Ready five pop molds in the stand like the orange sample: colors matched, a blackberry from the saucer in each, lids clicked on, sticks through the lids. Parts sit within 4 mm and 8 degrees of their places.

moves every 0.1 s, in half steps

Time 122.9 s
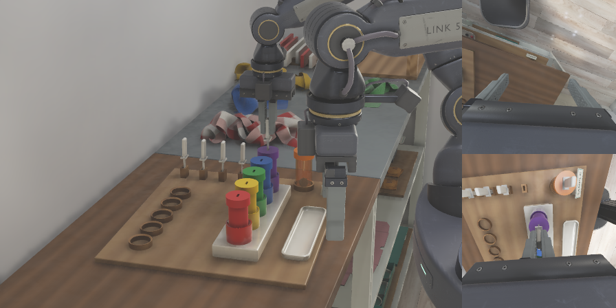C521 R517644642501600501596500472008e587550644 L529608471500600500492500400110e606542481

R503538501
R502526499500500500521
R502512499
hold
hold
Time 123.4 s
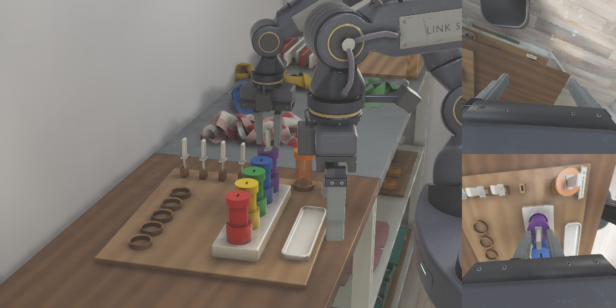C521 R517649642501600501596500472029e584551644 L529608471500600500492500400110e606542481

hold
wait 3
R503484501
R503464501
R502436499
R501420502
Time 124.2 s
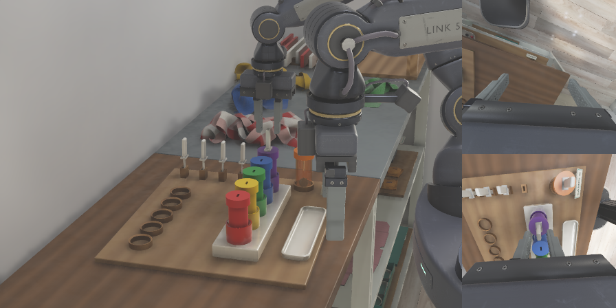C521 R517640642500600501596500472029e587549644 L529608471500600500492500400110e606542481

R494434515
R488462532
R477502557
R470530577
R468552582498500501500
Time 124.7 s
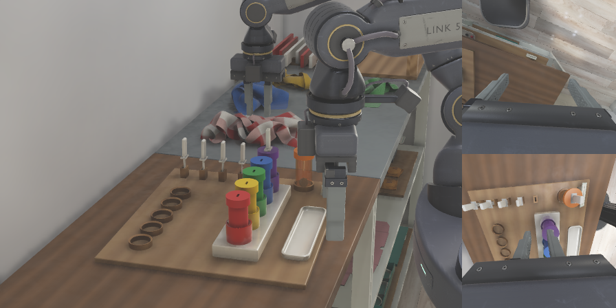C521 R511637654501600501596500472029e585551645 L529608471500600500492500400110e606542481

R469562579
R471570574
R473570566
R481558548
R491540526501502502500
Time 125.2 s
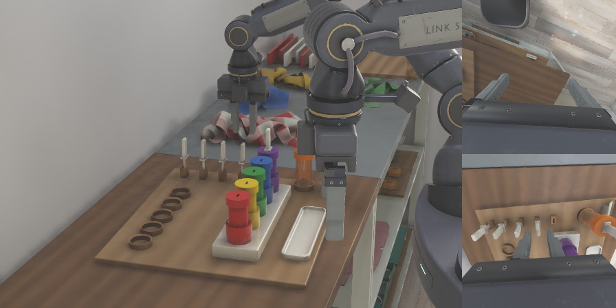C521 R504653669500600500596500472029e574561652 L529608471500600500492500400110e606542481

R499520510
hold
R502500499
hold
R501502497
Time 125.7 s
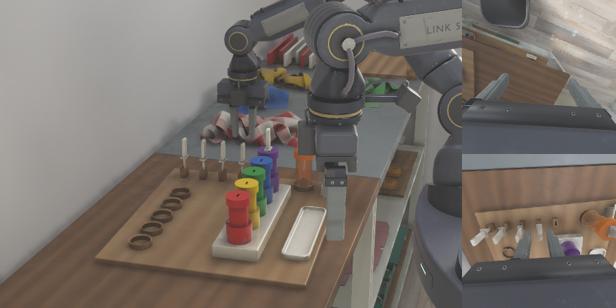C521 R504656671500600500596500471029e573563653 L529608471500600500492500400110e606542481

R499514489
R494532481
R495546482
R499550489500498500478
R502538496
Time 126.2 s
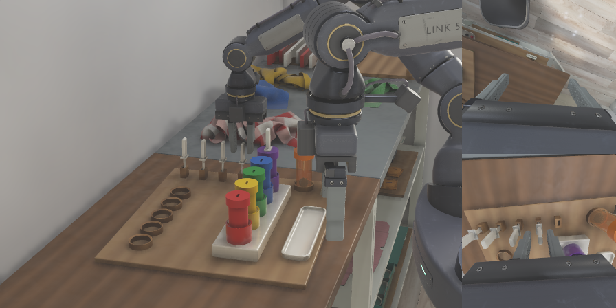C521 R503665668500600500596500472029e569566653 L529608471500600500492500400110e606542481

R502520499
R503506501
hold
hold
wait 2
R502482499500500500497
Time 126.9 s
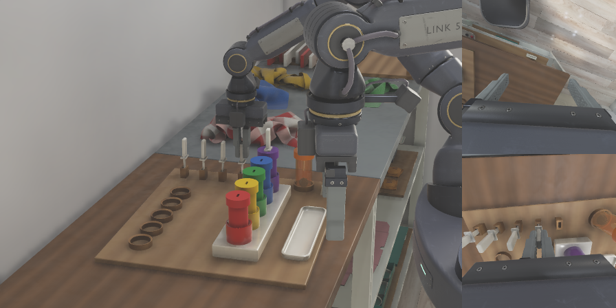C521 R503667668500600500596500472008e568567654 L529608471500600500492500400110e606542481

R502460499
R504428491
R507408480
R510402460
R513408442502498499500
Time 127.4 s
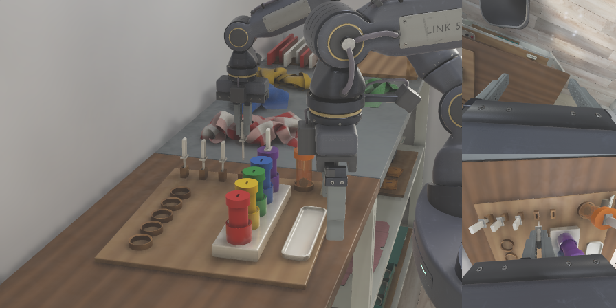C521 R504650664500600500596501472007e575559650 L529608471500600500492500400110e606542481

R518418426
R522424416
R523436411502500499500
R522444409
R524452404501498497500
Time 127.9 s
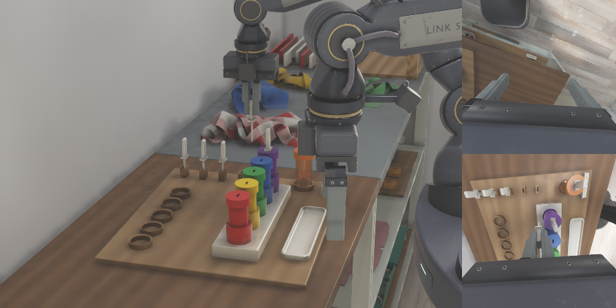C521 R509632643500600502596501473007e584550642 L529608471500600500492500400110e606542481

R524464408
R519482427
R511500455500500500500
R506506478
hold
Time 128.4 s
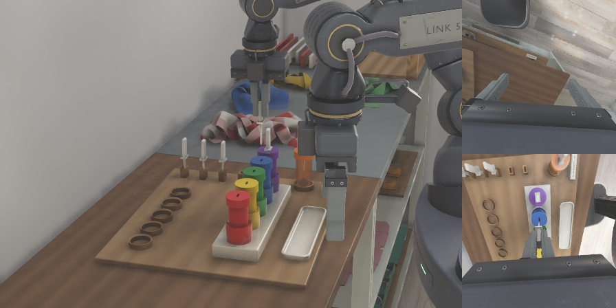C521 R512628627501600503596500474007e586548639 L529608471500600500492500400110e606542481

hold
hold
R503512501
R502528499503498501500
R502538499
R502538499500500500500
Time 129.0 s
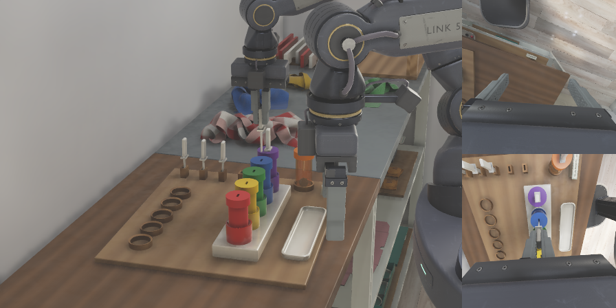C521 R512633627501600504597500475007e585548639 L529608471500600500492500400110e606542481

R503530501
R503522501
hold
hold
hold
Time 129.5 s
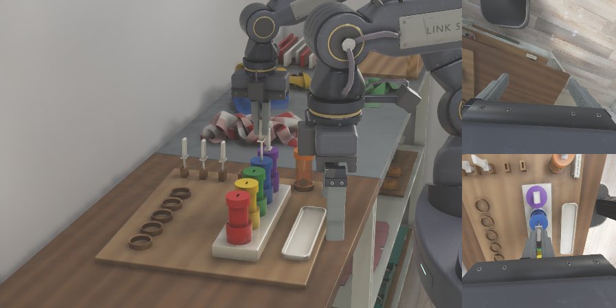C521 R512637627501600503597500474007e583549639 L529608471500600500492500400110e606542481

R502514499
R502532499
R503544501
R501546502
R503538501
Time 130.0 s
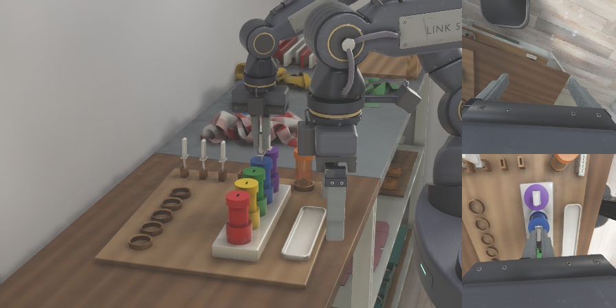C521 R512647627501600503597500474007e580551639 L529608471500600500492500400110e606542481

R503526501500500500521
R503512501
hold
hold
R503500501
